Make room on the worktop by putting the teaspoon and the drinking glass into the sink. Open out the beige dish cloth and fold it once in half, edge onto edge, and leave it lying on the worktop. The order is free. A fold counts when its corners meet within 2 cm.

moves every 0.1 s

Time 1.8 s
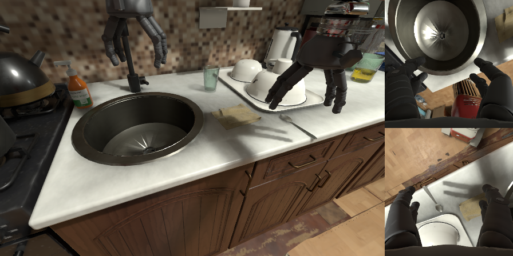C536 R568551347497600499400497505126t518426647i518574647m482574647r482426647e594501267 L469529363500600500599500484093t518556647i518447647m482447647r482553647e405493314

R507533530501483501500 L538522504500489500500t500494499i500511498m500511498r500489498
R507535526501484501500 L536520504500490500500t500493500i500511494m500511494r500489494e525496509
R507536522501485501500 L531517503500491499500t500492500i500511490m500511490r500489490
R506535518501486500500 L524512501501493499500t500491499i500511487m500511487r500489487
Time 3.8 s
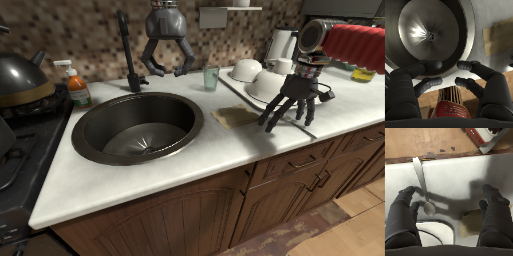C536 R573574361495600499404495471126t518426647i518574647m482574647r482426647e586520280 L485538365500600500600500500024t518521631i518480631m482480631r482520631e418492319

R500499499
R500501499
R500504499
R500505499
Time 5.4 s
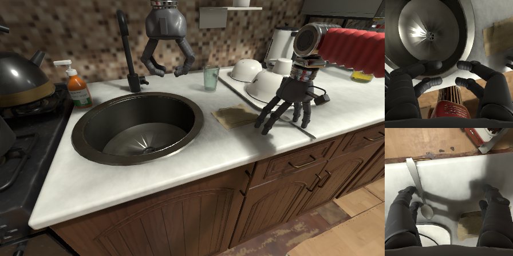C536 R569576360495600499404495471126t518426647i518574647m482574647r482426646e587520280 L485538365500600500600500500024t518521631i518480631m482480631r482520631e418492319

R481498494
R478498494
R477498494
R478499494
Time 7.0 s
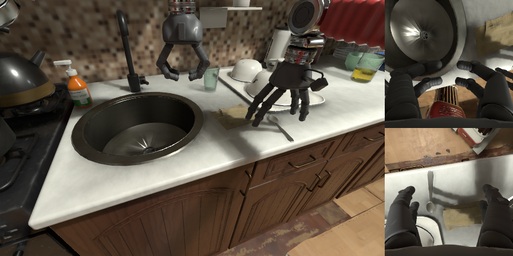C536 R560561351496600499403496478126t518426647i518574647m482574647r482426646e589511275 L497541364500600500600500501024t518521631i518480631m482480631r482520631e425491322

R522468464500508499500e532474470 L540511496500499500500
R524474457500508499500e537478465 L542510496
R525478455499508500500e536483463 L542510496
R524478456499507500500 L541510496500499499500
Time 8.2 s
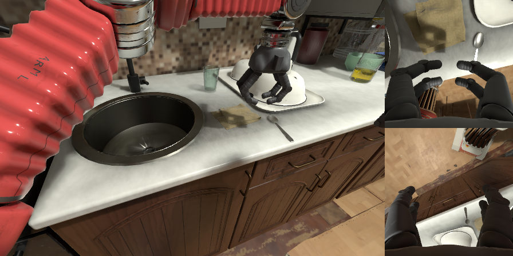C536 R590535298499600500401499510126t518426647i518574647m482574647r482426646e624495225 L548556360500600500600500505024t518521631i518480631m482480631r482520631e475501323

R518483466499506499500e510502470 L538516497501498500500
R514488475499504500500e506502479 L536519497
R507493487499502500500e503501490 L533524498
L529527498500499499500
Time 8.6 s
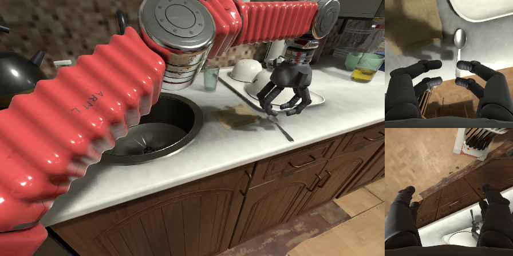C536 R597530287500600500401500517126t518426647i518574647m482574647r482426646e628496215 L566567359500600500600500507024t518521631i518480631m482480631r482520631e493512318

L522525498
L515520498
R499498499 L507509499
L502502499
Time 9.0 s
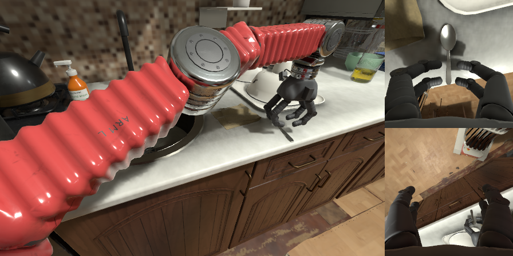C536 R597530287500600499401500516126t518426647i518574647m482574647r482426646e628496215 L571574359500600500600500507024t518521631i518480631m482480631r482520631e502521314

hold
hold
hold
L499500499
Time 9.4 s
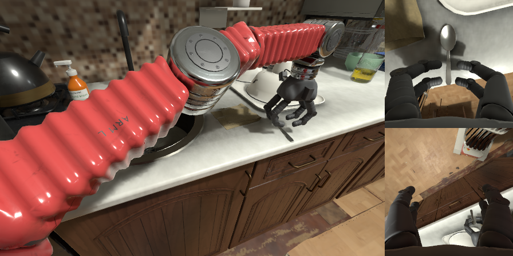C536 R597530287500600499401500516126t518426647i518574647m482574647r482426646e628496215 L571574359500600500600500507024t518521631i518480631m482480631r482520631e502521314

L499502499500499500500
L500503499
L501503499
L500503498
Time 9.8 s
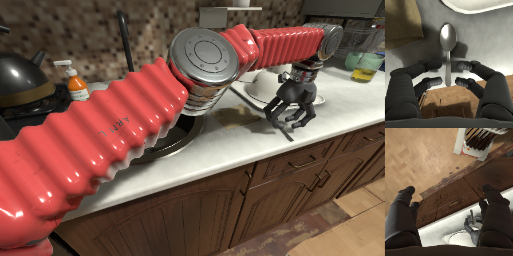C536 R597530287500600499401500516126t518426647i518574647m482574647r482426646e628496215 L571576358500600500600500508024t518521631i518480631m482480631r482520631e502521315

L500503498500499501500
L500503499
L500505499
L499504500
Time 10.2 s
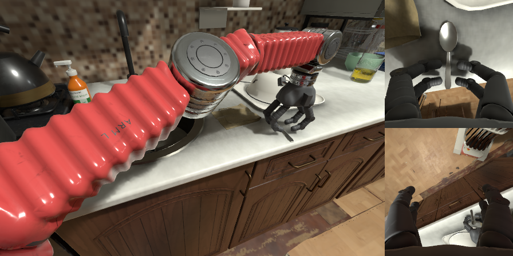C536 R597530287500600499401500516126t518426647i518574647m482574647r482426646e628496215 L571578358499600500600501509024t518521631i518480631m482480631r482520631e502522315

L499504500
L500504499
L500504499
L499504499
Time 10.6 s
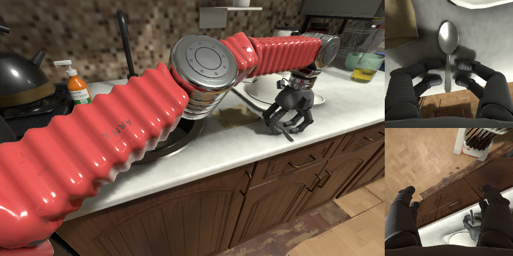C536 R597530287500600499401500516126t518426647i518574647m482574647r482426646e628496215 L571581358499600500600501509024t518521631i518480631m482480631r482520630e502523315

L499504499
L500498499
L500498499i500499500m500499500
hold
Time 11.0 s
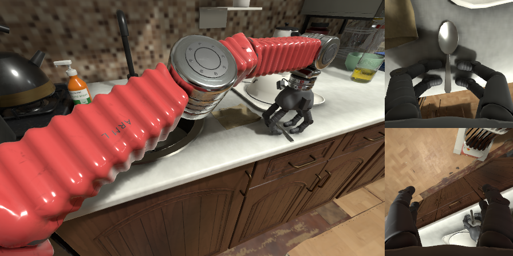C536 R597530287500600499401500516126t518426647i518574647m482574647r482426646e628496215 L571581358499600500600501509024t518521630i518480631m482480631r482520630e502523315

hold
hold
hold
Lt500498500i500501500m500501500r500499500
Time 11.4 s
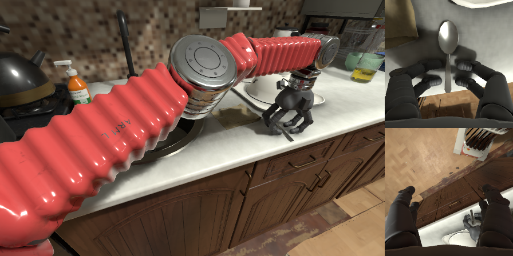C536 R597530287500600499401500516126t518426647i518574647m482574647r482426646e628496215 L571581358499600500600501509025t518521630i518479630m482479630r482520630e502523315

Lt500495500i500505500m500505500r500495500
hold
L499499499t500496500i500505500m500505500r500495500
Lt500497500i500505500m500505500r500495500
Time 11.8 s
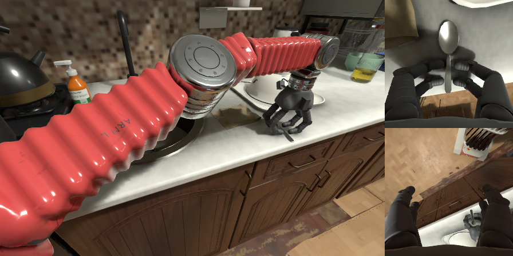C536 R597530287500600499401500516126t518426647i518574647m482574647r482426646e628496215 L571581358499600500600501509015t518515630i518484630m482484630r482515630e501523316

L500499500i500505500m500505500r500495500
L500500500t500498500i500505500m500505500r500495500
Lt500497500i500505500m500505500r500495500
Lt500497500i500505500m500500501r500500501
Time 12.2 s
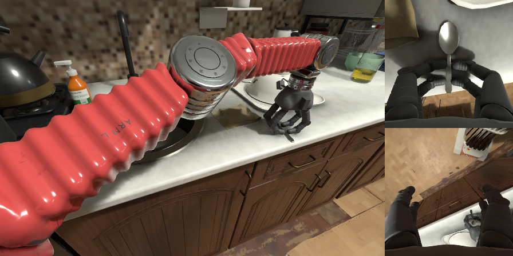C536 R597530287500600499401500516126t518426647i518574647m482574647r482426646e628496215 L571581358499600500600501509007t518512630i518490631m482488631r482512631e502524316

Lt500496500i500505500
L500500499t500496500i500499500m500499500
Lt500496501
Lt500500499i500503498m500504498r500497498
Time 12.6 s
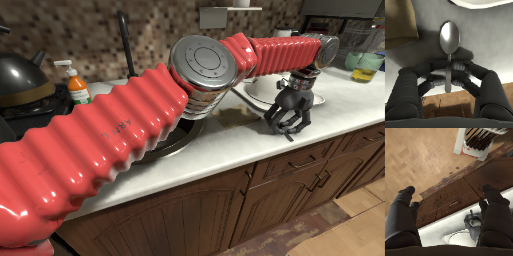C536 R597530287500600499401500516126t518426647i518574647m482574647r482426646e628496215 L571581358499600500600501509003t518509631i518489631m482487631r482512631e502523316

Lt500499498i500508496m500507496r500494497
L499499499
Li500507497m500506497
L500499499
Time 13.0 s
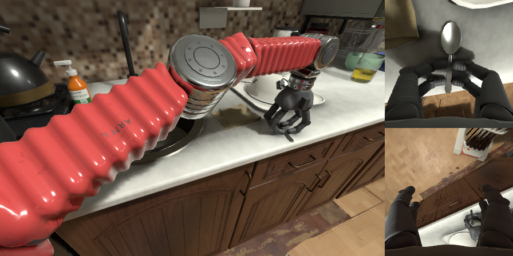C536 R597530287500600499401500516126t518426647i518574647m482574647r482426646e628496215 L571581358499600500600501509003t518510630i518491630m482488631r482512630e501523316

Li500506497
hold
hold
L500495499
L500490499
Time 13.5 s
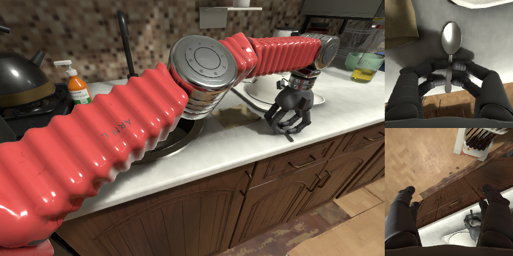C536 R597530287500600499401500516126t518426647i518574647m482574647r482426646e628496215 L571581358499600500600501509003t518511630i518491631m482488631r482512630e502523315

L499483499
L498477499
L492469501
L483466503
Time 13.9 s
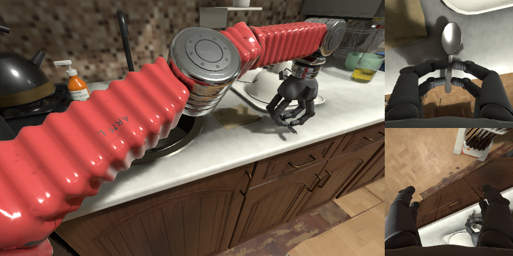C536 R597530287500600499401500516126t518426647i518574647m482574647r482426646e628496215 L570572358499600500600501509003t518511630i518492631m482488630r482512631e501520314

L472475506
L464490507e454473521
L458497509
L453498510500500500500
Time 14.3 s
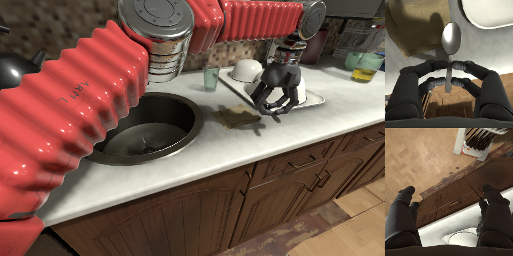C536 R597530287500600499401500516126t518426647i518574647m482574647r482426646e628496215 L556566362499600500600501509003t518511630i518492631m482488630r482512631e484509322

L448498511
L447498511e446488513
L448498511e450489508
L446498511500501500500e451492507
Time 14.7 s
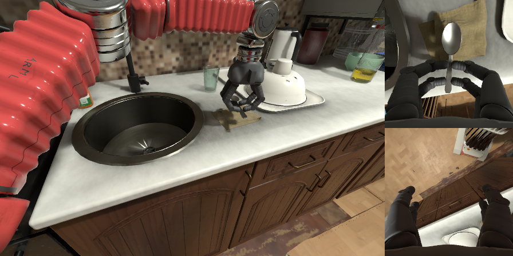C536 R597530287500600499401500516126t518426647i518574647m482574647r482426646e628496215 L534566367500600500600500509003t518511630i518492631m482488630r482512631e461503329

L446498511e451496505
L447498511e453498502
L447498511e455500500
L448498511e458501498
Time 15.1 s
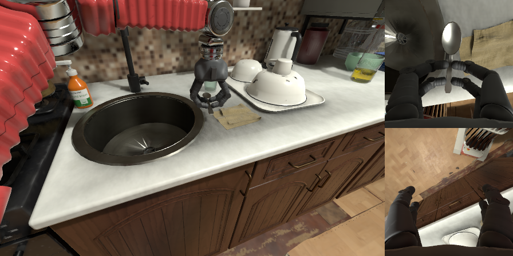C536 R597530287500600499401500516126t518426647i518574647m482574647r482426646e628496215 L511565372500600501600499508003t518511630i518492631m482488630r482512631e440501330

L448500511e459504497
L447503511e459506496
L453514510e465510497
L467530507e475515501
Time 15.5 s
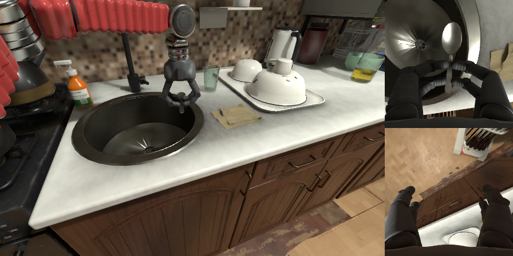C536 R597530287500600499401500516126t518426647i518574647m482574647r482426646e628496215 L489568377500600500600500508003t518511630i518492631m482488630r482512631e423504329

L481543504e485520505
L492550502e494521507
L498552500e501519508
L500552499e502523509
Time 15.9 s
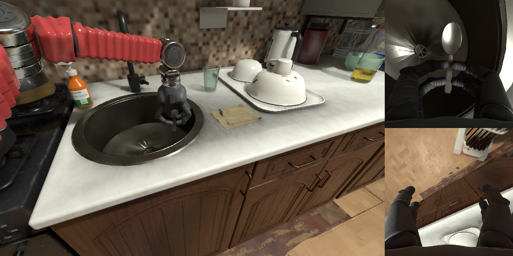C536 R597530287500600499401500516126t518426647i518574647m482574647r482426646e628496215 L484590378500600500600500508003t518511630i518492631m482488630r482512631e419513331

L500552499e501530510
L500552500
L500547500
L500535499
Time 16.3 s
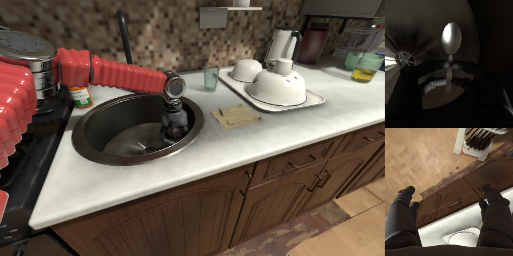C536 R597530287500600499401500516126t518426647i518574647m482574647r482426646e628496215 L484612378500600500600500508003t518511630i518492631m482488630r482512631e420525335

L500523499
L500510500
hold
hold
hold
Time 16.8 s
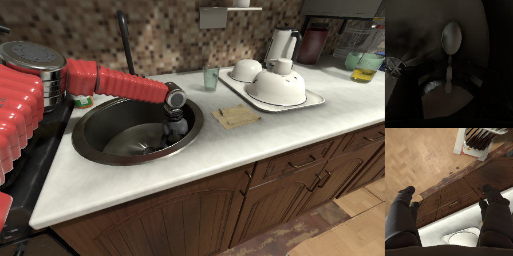C536 R597530287500600499401500516126t518426647i518574647m482574647r482426646e628496215 L484619379500600500600500508003t518511630i518492631m482488630r482512631e421528336

Lt500497498m500505498
L499498499
L499499498
L499501497500500499500
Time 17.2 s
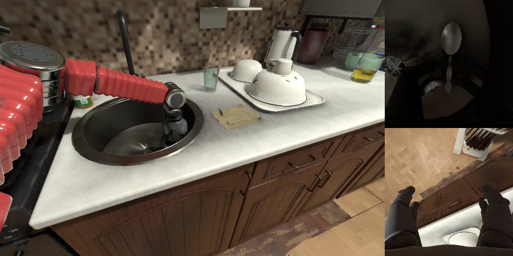C536 R597530287500600499401500516126t518426647i518574647m482574647r482426646e628496215 L484619378500600500600500508003t518511630i518492631m482488631r482512631e421528336

L499503498
L500504499
L500504500
L500505499
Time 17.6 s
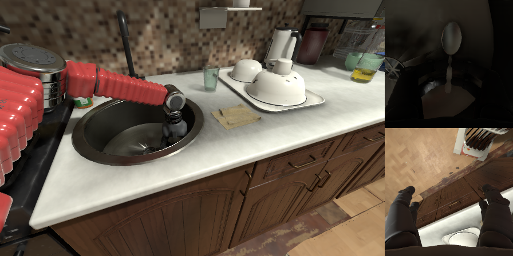C536 R597530287500600499401500516126t518426647i518574647m482574647r482426646e628496215 L484621378501600500600499508003t518511630i518492631m482488631r482512630e421529336

L500498499
hold
hold
hold
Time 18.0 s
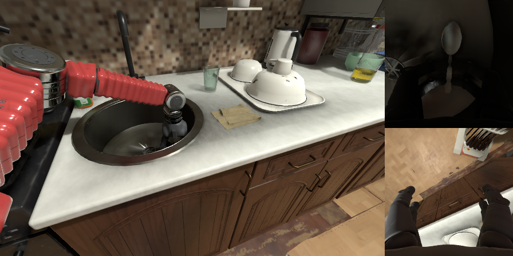C536 R597530287500600499401500516126t518426647i518574647m482574647r482426646e628496215 L484620378501600500600499508003t518511630i518492631m482488631r482512631e420529336

hold
hold
L499498499t500498499i500503499m500504499r500496498
L499497499t500499500i500501500m500501500r500499500
L499496500t500501500i500499500m500499500r500501500
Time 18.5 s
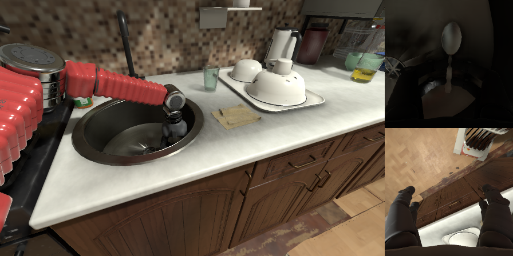C536 R597530287500600499401500516126t518426647i518574647m482574647r482426646e628496215 L484620378501600500600499508003t518511630i518491631m482488631r482512631e420529336

L500495500
L500492499t500502500i500498500m500498500r500502500
L500487499t500504500i500494500m500496500r500504500
L500477500501501500500t500507500i500491500m500493500r500507500
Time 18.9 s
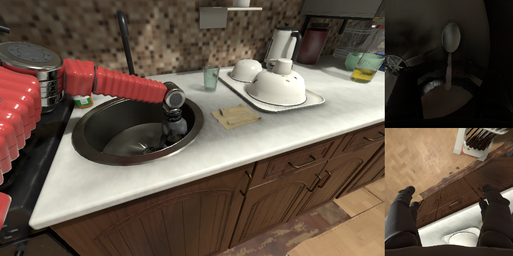C536 R597530287500600499401500516126t518426647i518574647m482574647r482426646e628496215 L484617378501600500600499508007t518513630i518489631m482487631r482513631e420528336

L500467501501503500500t500510501i500489500m500491500r500509500
L500457501502505500500t500511501i500488500m500489500r500511500e495481494
L500447502502506500500t500508500i500491500r500509500e494476492
L501444502502506499500i500494500e495477492
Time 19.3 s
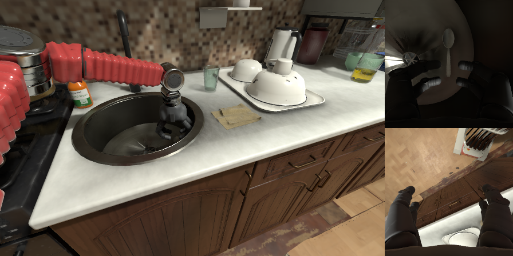C536 R597530287500600499401500516126t518426647i518574647m482574647r482426646e628496215 L484600379501600503600499502031t518524631i518477631m482476631r482524631e417520333

L501443503503506499500t500502500r500505500
L503444506503507500500r500502500
L505447510504507500500r500499500
L510448515508506499500
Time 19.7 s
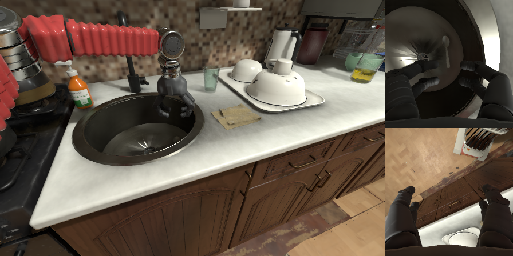C536 R597530287500600499401500516126t518426647i518574647m482574647r482426646e628496215 L486577382503600508600498492036t518526631i518474631m482474631r482528631e417512330

L512450520512506498500e509481495
L515455525513506497500e512483496
L519458530513506497500e517486498
L521465532513505497500
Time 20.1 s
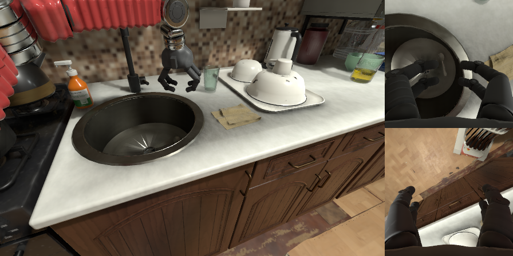C536 R597530287500600499401500516126t518426647i518574647m482574647r482426646e628496215 L492557393508597524598496483036t518526631i518474631m482474631r482526631e422505329

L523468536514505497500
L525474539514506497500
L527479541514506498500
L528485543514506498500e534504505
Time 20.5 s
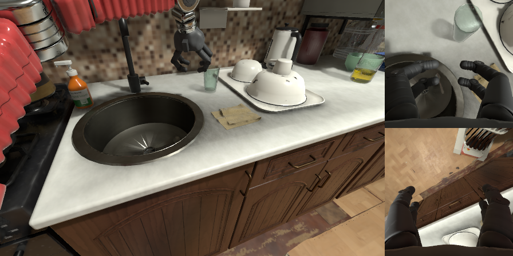C536 R597530287500600500401500516126t518426647i518574647m482574647r482426646e628496215 L502547408514591540597496475036t518526631i518474631m482474631r482526631e435505331

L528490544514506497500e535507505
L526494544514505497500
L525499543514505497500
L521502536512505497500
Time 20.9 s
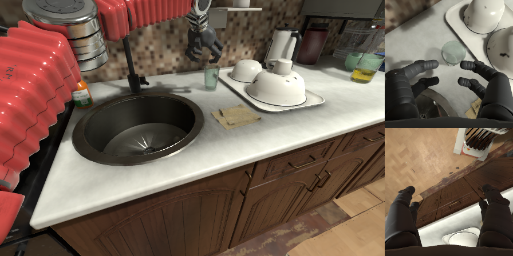C536 R597530287500600500401500516126t518426647i518574647m482574647r482426646e628496215 L514543428521581555594499466036t518526631i518474631m482474631r482526631e451510334

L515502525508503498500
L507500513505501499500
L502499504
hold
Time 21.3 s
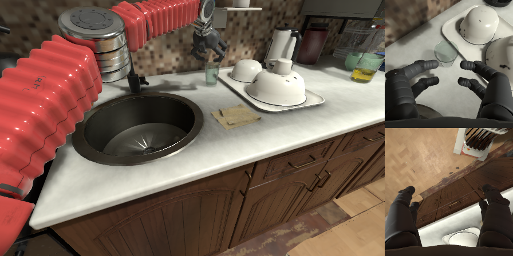C536 R597530287500600499401500516126t518426647i518574647m482574647r482426646e628496215 L519544437525575562593500463036t518526631i518474631m482474631r482526631e458514334

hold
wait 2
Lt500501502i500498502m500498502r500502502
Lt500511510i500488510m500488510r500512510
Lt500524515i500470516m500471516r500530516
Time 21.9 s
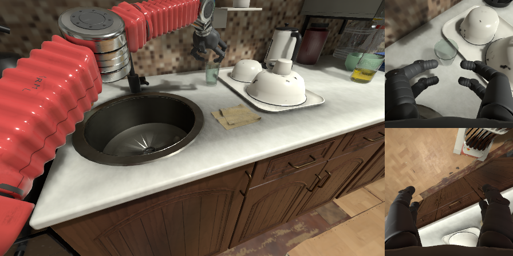C536 R597530287500600499401500516126t518426647i518574647m482574647r482426646e628496215 L519544437525574562593500463041t518529634i518471634m482471634r482529634e458515334

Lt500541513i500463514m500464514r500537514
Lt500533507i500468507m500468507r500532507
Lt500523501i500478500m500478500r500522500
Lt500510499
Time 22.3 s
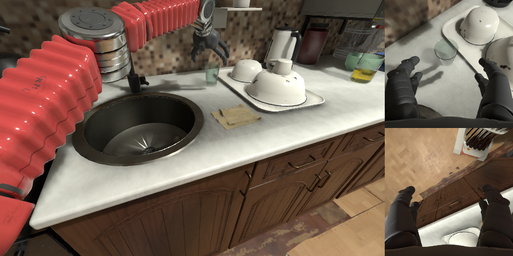C536 R597530287500600499401500516126t518426647i518574647m482574647r482426646e628496215 L519544437525574562593500463121t518569648i518431647m482431648r482568647e458515334

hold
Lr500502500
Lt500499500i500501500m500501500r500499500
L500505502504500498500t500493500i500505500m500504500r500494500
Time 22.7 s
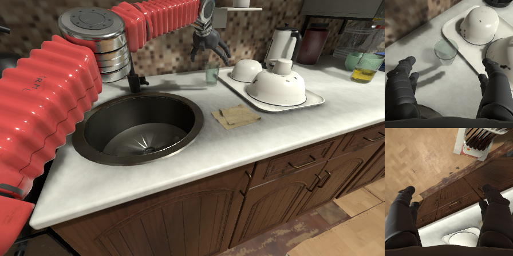C536 R597530287500600499401500516126t518426647i518574647m482574647r482426646e628496215 L520544437525574563593500463126t518573647i518427647m482428647r482573646e458515334

L500516507510500496500t500489500i500508500m500508500r500491500
L499523511513500495500t500489500i500510500m500510500r500490500e475505505
L501523512514500494500t500491500i500510500m500511500r500490500
L504519512511501495500t500494500i500511500m500511500r500489500
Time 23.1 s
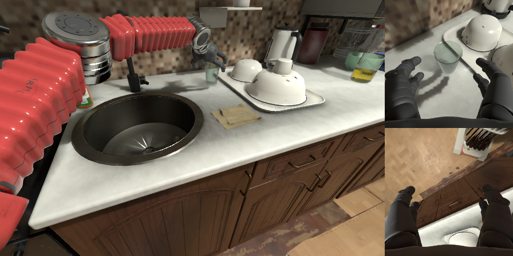C536 R597530287500600499401500516126t518426647i518574647m482574647r482426646e628496215 L520552442529561574593500463107t518561647i518438647m482438647r482562647e449516336

L505515513506501497500t500495500i500505500m500504500r500495500
L504512515503500499500t500495500i500505500m500504500r500495500
L506509515t500503500i500504500m500504500r500495500
L506506515t500505500i500500499m500499500r500499500
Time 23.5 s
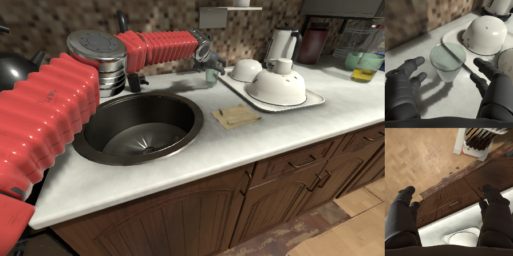C536 R597530287500600499401500516126t518426647i518574647m482574647r482426646e628496215 L523559449531556577593500462096t518557647i518446647m482445647r482554646e454523337

L506505515t500502500i500501500m500502500r500499500
L504503510t500495499
Lt500492500i500510501m500509500r500491500
L499497500t500498500i500501500m500499500r500501500
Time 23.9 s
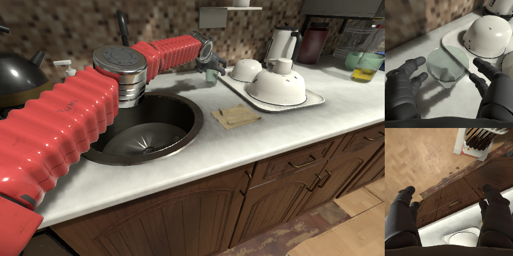C536 R597530287500600499401500516126t518426647i518574647m482574647r482426646e628496215 L524561453531556577593500462088t518554647i518449647m482449647r482550647e464530337

Lt500499500m500499500r500501500
Lt500501500i500500499m500500499r500499500
Lt500497500i500505500m500504500r500495500
Lt500495500i500505500r500495500
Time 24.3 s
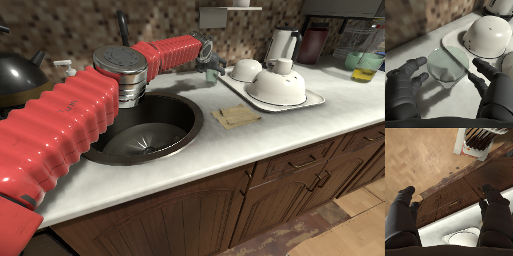C536 R597530287500600499401500516126t518426647i518574647m482574647r482426646e628496215 L524561453531556577593500462086t518553647i518451646m482449647r482549647e464530337

Lt500494500i500506500m500505500r500495500
Li500505500m500505500r500495500
Li500505500r500495500
Lt500498500i500505500m500505500r500495500
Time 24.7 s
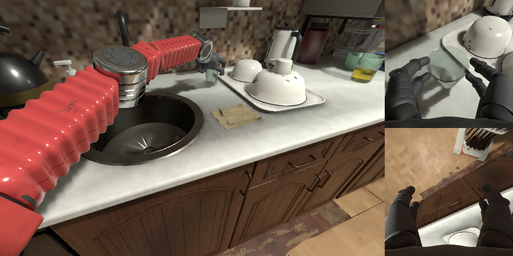C536 R597530287500600499401500516126t518426647i518574647m482574647r482426646e628496215 L524561453531556577593500462076t518548647i518456646m482454647r482544647e464530337

Lt500497500i500505500m500505500r500495500
Lt500496500i500505500m500505500r500495500
Lt500496500i500500501m500505500r500495500
Lt500496500i500499500m500505500r500495500
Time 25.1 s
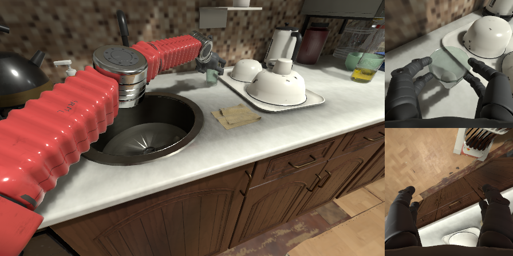C536 R597530287500600499401500516126t518426647i518574647m482574647r482426646e628496215 L524561453531556577593500463069t518544647i518459647m482460647r482539647e464530337

Lt500496500m500505500r500495500
Lt500495500m500505500r500495500
Lt500495500m500505500r500501500
Lt500495500m500505500r500501500
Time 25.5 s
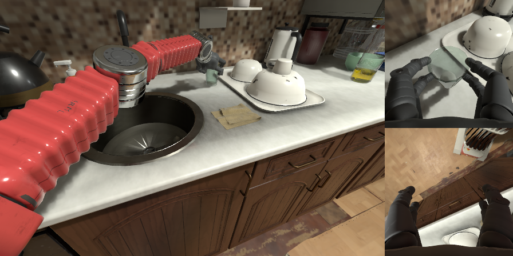C536 R597530287500600499401500516126t518426647i518574647m482574647r482426646e628496215 L524561453531556577593500463065t518538647i518458647m482464647r482537647e464530337

Lt500495500m500500499
Lt500499500i500501500m500501500r500499500
Lt500493498i500511499m500511498r500489498
Lt500487497i500520497m500521496r500480496
